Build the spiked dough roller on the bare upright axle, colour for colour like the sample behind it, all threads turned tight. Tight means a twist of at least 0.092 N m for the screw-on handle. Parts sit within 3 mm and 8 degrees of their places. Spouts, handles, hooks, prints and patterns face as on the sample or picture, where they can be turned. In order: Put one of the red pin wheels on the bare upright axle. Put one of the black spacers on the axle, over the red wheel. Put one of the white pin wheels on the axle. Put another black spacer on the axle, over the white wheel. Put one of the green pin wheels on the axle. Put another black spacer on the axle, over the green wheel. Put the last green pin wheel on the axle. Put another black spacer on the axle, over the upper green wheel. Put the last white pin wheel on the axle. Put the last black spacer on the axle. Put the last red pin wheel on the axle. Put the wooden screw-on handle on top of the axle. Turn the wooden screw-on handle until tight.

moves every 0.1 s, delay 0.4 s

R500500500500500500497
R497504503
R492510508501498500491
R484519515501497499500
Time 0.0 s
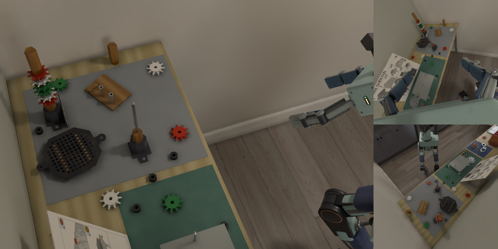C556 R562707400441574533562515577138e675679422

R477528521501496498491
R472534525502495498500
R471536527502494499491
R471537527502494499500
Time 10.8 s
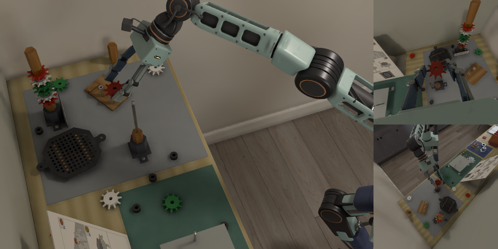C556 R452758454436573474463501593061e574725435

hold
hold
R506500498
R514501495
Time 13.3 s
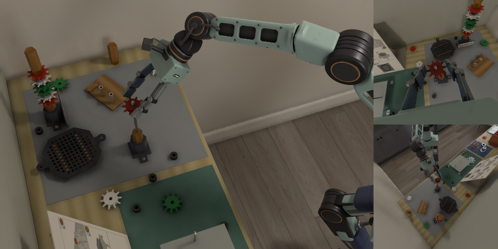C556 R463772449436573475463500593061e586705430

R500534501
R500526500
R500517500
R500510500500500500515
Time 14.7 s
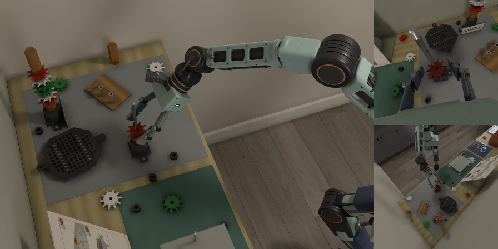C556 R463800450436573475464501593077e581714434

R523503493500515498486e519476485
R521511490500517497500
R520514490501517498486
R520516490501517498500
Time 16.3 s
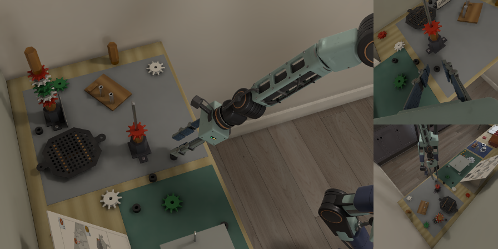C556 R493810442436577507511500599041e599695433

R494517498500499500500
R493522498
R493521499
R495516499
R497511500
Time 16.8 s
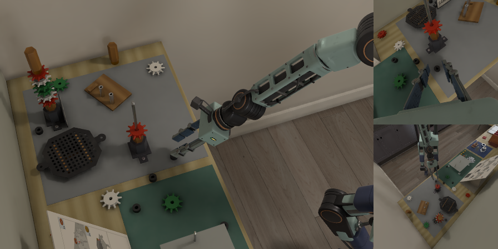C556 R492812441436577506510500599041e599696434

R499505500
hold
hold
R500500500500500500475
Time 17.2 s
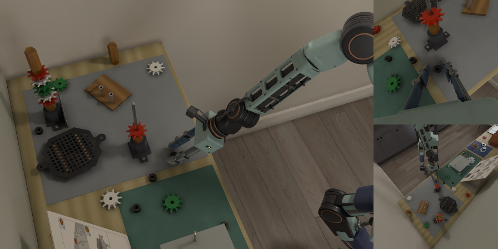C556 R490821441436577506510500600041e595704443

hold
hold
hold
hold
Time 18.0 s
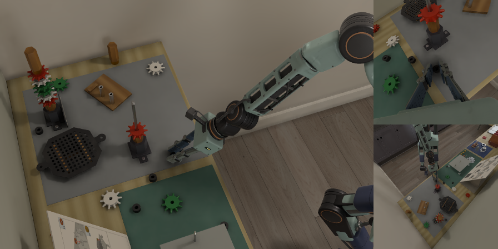C556 R489822441436577506510500600021e594705444

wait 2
R500491500
R500482500
R500473500
R497468500500499499500
R494461502e498476432
R490455501e502483444
R490455504501499500500e504489458
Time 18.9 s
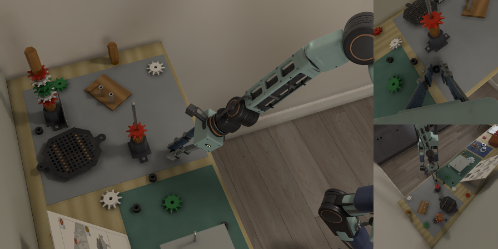C556 R489817441436577506509500600021e595702441

R487453505e504493469
R485451505500499500500e503495479
R484453506500499499500e501498487
R482452507
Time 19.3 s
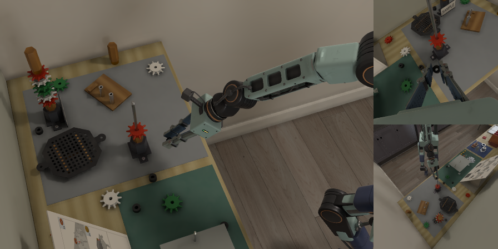C556 R486800441436577504508501600021e596693417

R481454507500499500500
R478456507
R473464507500498501500
R472477507
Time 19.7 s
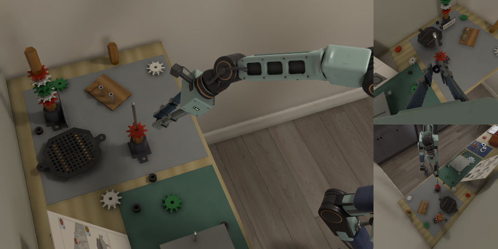C556 R480779443437577503506501600021e597690407

R479491507
R486500505
R492503502
R496502501
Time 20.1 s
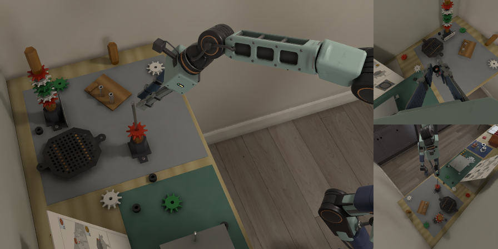C556 R469762446437577501503501600021e593694406

R498501501
hold
hold
hold
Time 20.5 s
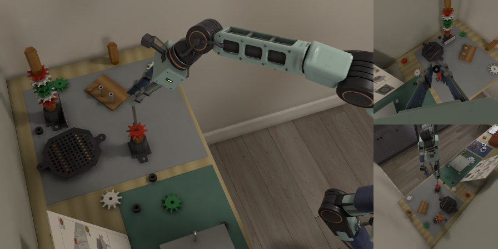C556 R464761448436577501503501600021e587699409

R499501501
R498503502500501501500
R498505502
R499506500
R500508500
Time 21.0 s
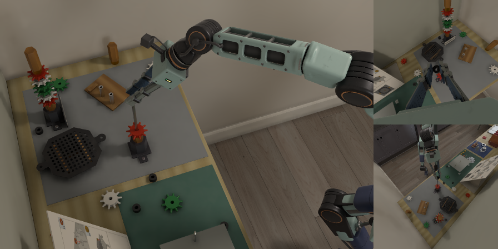C556 R463761448436577501503501600021e587699409

R500511500
R501518500
R500525500
R500533500
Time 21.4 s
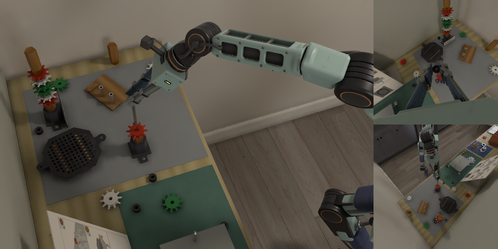C556 R463764449435576502504501600021e586699409

R500540500
R500542500
R500541500
R501535500
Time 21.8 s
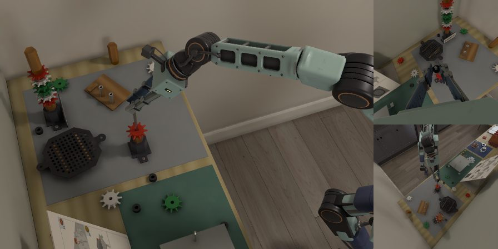C556 R463773449435576502504501600021e585700409

R501526500
R501517500
R500510500501500500515
R500504500
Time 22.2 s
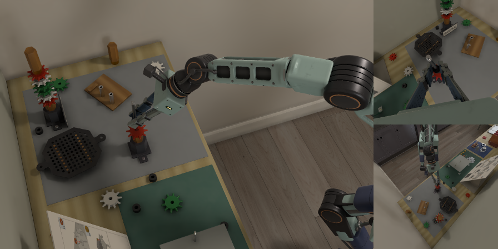C556 R463791449435576502504501600021e582704411

hold
hold
hold
hold
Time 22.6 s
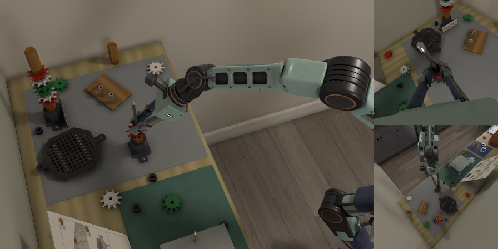C556 R463797449435576503505500600024e580706413

R506496500
R515490499
R525483498
R533481494500500500508
R533487484500501500500
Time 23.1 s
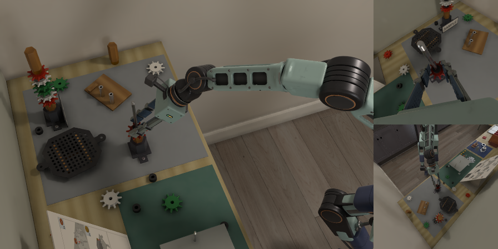C556 R463797449435576503505500600036e580707413

R528496471500502501517
R514507461500502501500
R500514457500502501509
R485518457499503501500
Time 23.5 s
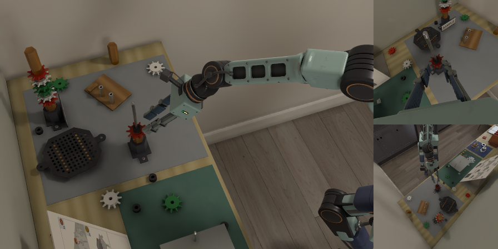C556 R475790447435576503505500600038e589697412

R474517461500503501512
R465515468500503501500
R461514471500503501512
R461515474500503502500
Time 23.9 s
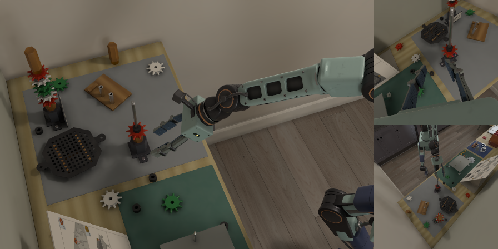C556 R479793430433574505508500600062e595691405

R461517474500502502504
R465519477
R471521478500501501500
R481516485
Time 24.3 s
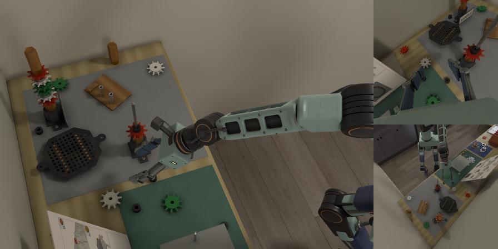C556 R464800416433574508513501599080e585702391

R490511491
R496505497
R498504498
hold
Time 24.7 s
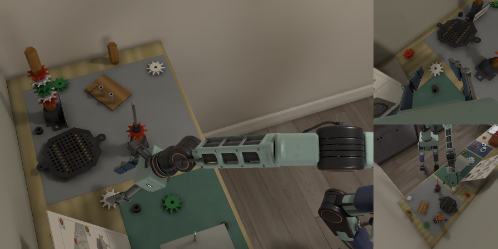C556 R450809406432573510515501599081e575718380

R499501500
hold
hold
hold
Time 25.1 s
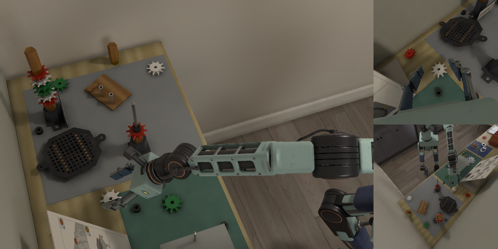C556 R448811405432573510515501599081e573722378

R499508502
R497517503
R495523503
R494522501e491514508
R496518501
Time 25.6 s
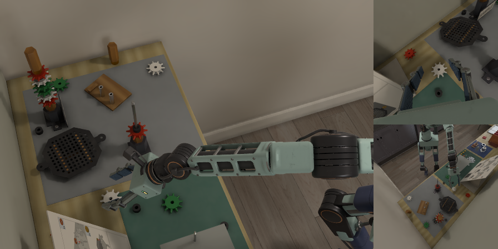C556 R448812405432572510515501599081e573723379

R497511501
R499505501
hold
hold
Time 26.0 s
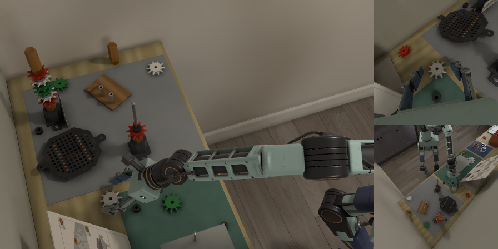C556 R446821406432573510516501599081e570728381

R500499499500500500476
hold
R500500500
hold
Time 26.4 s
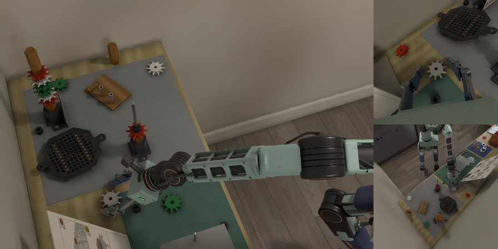C556 R446823406432572510516501599081e568730382

hold
hold
R500500500501500500494
hold
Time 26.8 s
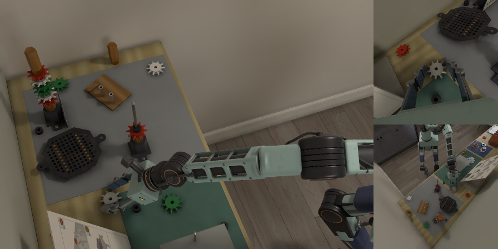C556 R446823406432572510515501599062e568730382

R500501500500500500500
hold
hold
hold
hold
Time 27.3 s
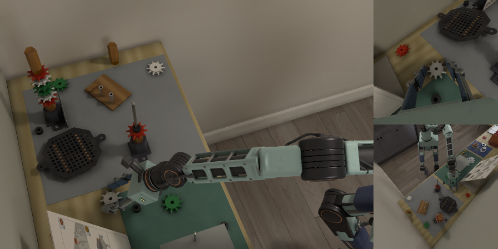C556 R446823406432572510516501599061e569730381

R502491500
R505480499
R507465499
R508456501
R508449505500501500500
R506447510500503499500
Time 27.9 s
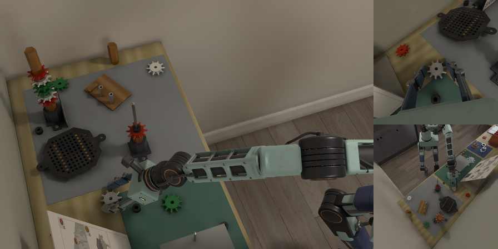C556 R446822406432572510515501599061e569729382

R506447516
R507450520500502500500
R508453526500503501500
R509455529500503500500
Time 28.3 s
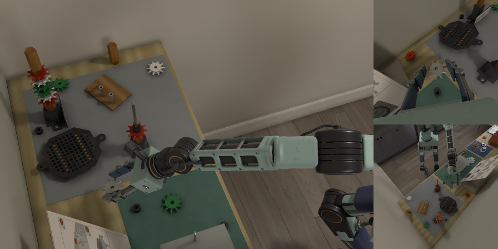C556 R449804407431572510516501599061e575719379

R510457533500502500500e510481516
R512459537500502500500e510482519
R512463539500502500500e508485518
R513467541500503500500e507488518
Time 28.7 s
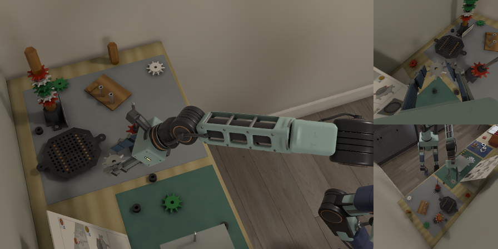C556 R452782415432572512519501598061e581710380

R514480543e506490520
R514494540500501500500e504492519
R509504528e502495513
R505508515e500499507
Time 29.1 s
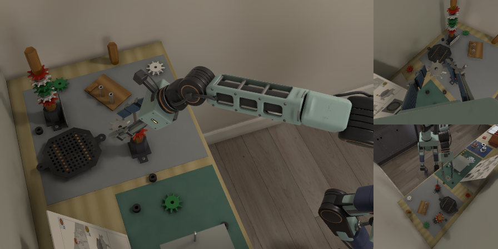C556 R457764430432572514522502597061e585703387

R502508506e500501503
R501505503
R501502501
hold
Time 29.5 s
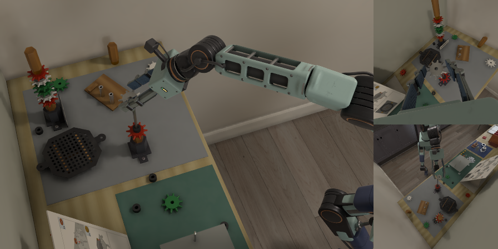C556 R463759447433572516524502597061e587699395

R500500500
R500500500
hold
hold
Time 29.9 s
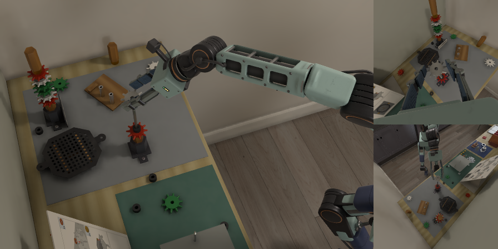C556 R463762449433572516525501597061e587699396

R500503500
R499506500
R499509500
R500510500
R500514500
R500519500
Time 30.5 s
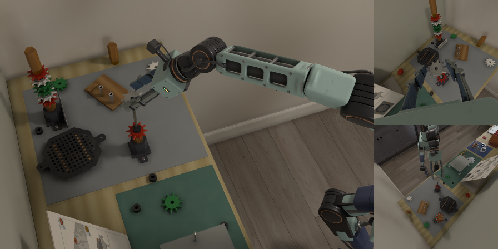C556 R464763449433572516524501597061e587699396

R500528501
R501536500
R500541500
R500540500
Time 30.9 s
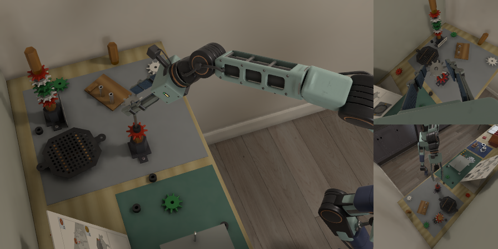C556 R463768449433572516525501597061e586700396

R500534500
R501526501
R501517500
R500509500500500500515
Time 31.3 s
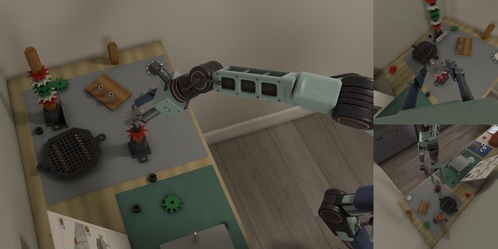C556 R463784449433572516525501597061e583703397

R500503499
hold
hold
R500500500
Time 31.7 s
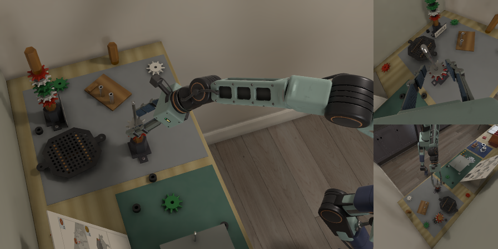C556 R464794449433572516525501597061e581705400

hold
hold
hold
R507495498
R516489496
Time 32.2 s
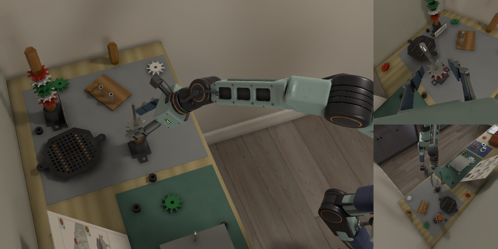C556 R464795449433572516525501597077e580706400

R528483492
R536484488500499500497
R534490487500494500500
R528496486499487499493
R523501488499483499500
